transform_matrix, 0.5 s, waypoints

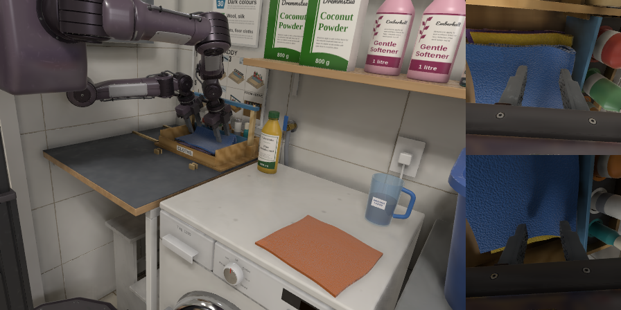R 667 -120 938, 40 0 -92, 92 -1 40, 40. L 669 38 938, 39 -1 -92, 92 -1 39, 40. Base. Camera -296 -907 1321, 75 57 -35, 63 -78 8
right matrix: 0.012 0.918 0.396 0.667 1.000 -0.013 -0.001 -0.120 0.004 0.396 -0.918 0.938; gripper: 0.040
left matrix: 0.010 0.921 0.389 0.669 1.000 -0.009 -0.006 0.038 -0.002 0.389 -0.921 0.938; gripper: 0.040
base: 0.000 0.000 0.000

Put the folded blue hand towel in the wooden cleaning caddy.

right matrix: 0.012 0.918 0.396 0.681 1.000 -0.013 -0.001 -0.121 0.004 0.396 -0.918 0.942
left matrix: 0.010 0.921 0.389 0.682 1.000 -0.009 -0.006 0.038 -0.002 0.389 -0.921 0.942
